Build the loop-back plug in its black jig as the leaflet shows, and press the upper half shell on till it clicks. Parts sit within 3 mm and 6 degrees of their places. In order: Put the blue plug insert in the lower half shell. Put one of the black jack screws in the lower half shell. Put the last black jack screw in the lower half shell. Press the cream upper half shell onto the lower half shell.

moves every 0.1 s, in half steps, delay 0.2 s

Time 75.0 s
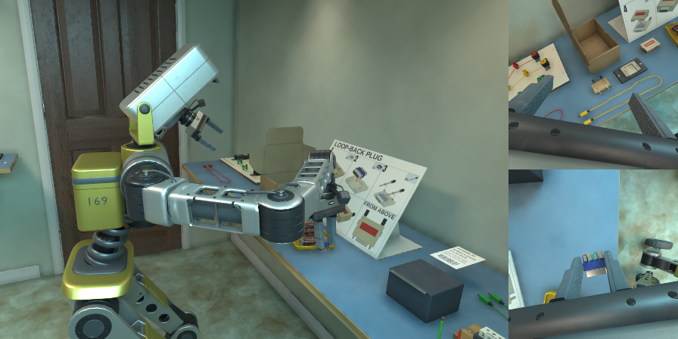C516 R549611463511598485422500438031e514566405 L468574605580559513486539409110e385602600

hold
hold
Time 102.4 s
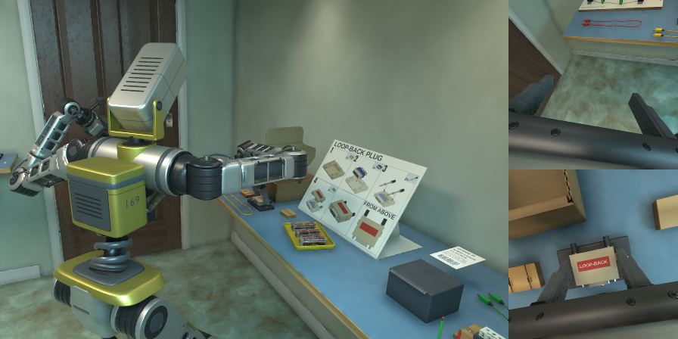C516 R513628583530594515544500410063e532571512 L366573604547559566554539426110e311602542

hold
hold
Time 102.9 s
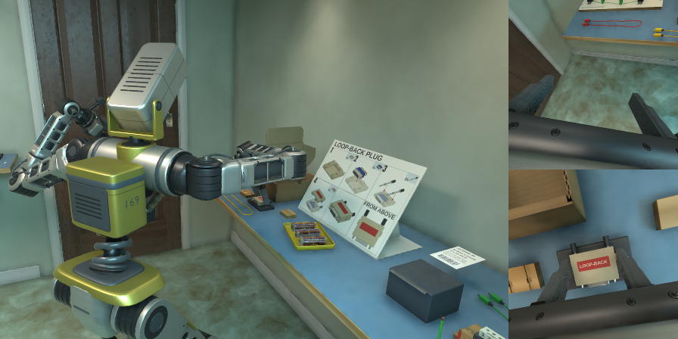C516 R513628583531594516544500410063e531571512 L366574604547559566554539426110e311602542

R500498500
hold
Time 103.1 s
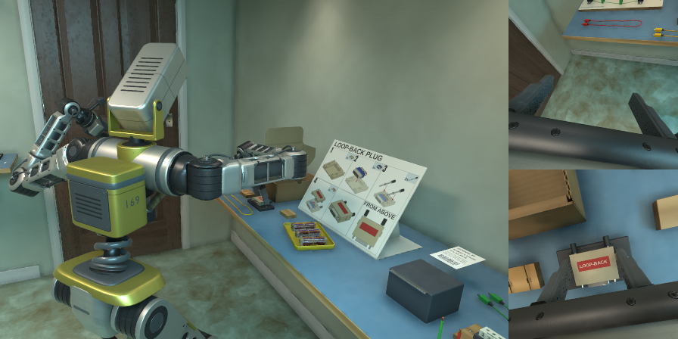C516 R513628583531594515544500410063e532571512 L366574605547559566554539426110e311602542

R500498500
hold
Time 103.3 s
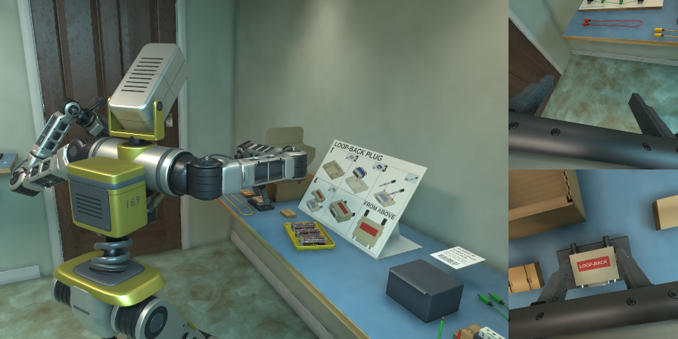C516 R513628583530594515544500410063e532571511 L367574605547559566554539426110e311602542

hold
R500500500
R500502500500500500515
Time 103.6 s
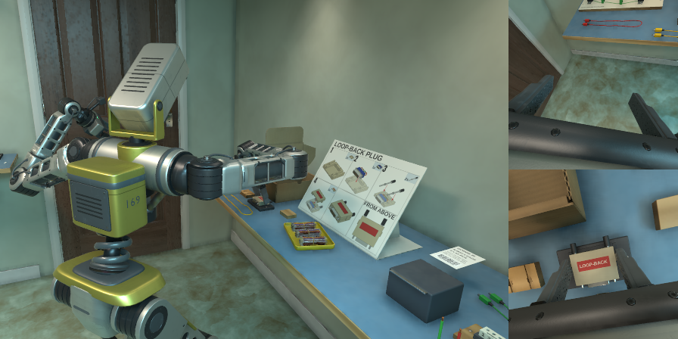C516 R513628583530594515544500410063e532571511 L367574605547559566554539426110e311602542

R500504500
hold
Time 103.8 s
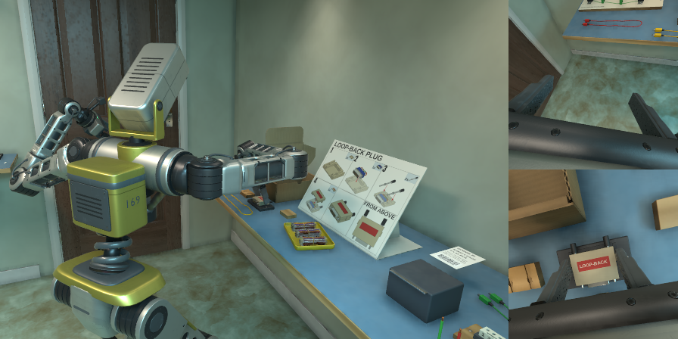C516 R513628583530594515544500410078e532571511 L367574605547559566554539426110e311602542

hold
R500498500
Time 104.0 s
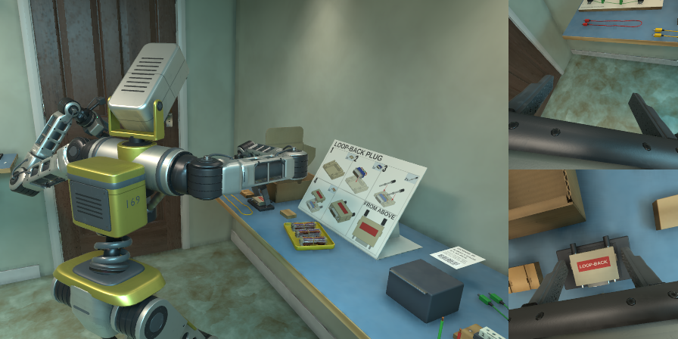C516 R513628583530594515544500410078e532571511 L367574605547559566554539426110e311602542

R498486500
R498470498
R491454495
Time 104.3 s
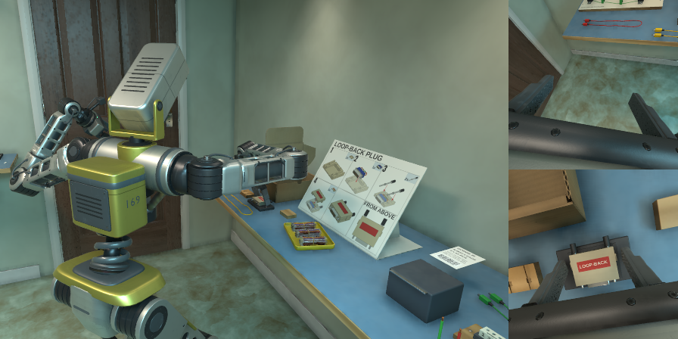C516 R513628583530594515544500410078e532570511 L367574605547559566554539426110e311602542

R485442492
R476442490
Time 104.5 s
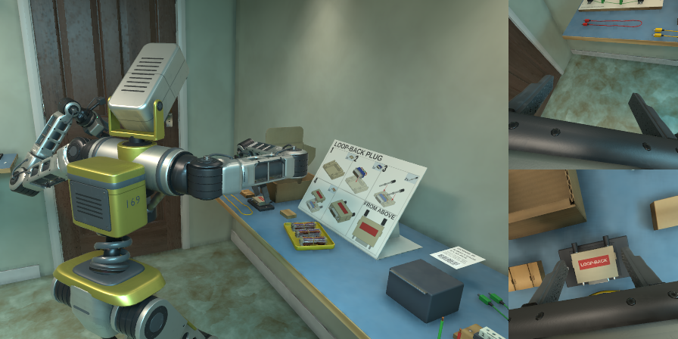C516 R512624582530594515544500410078e532568511 L367574605547559566554539426110e311602542

R474448488
R478462489
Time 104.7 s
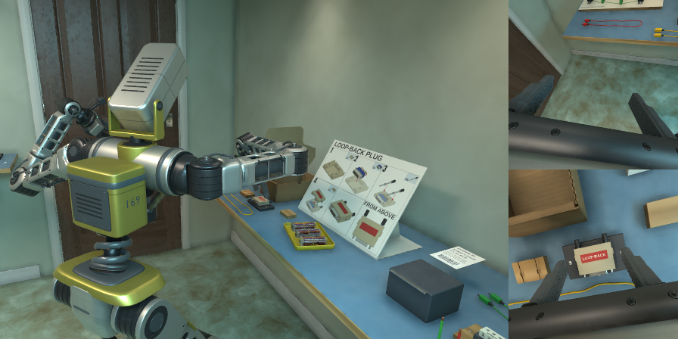C516 R510617581530594515544500410078e532565511 L367574605547559566554539426110e311602542

R485476492
R491488497
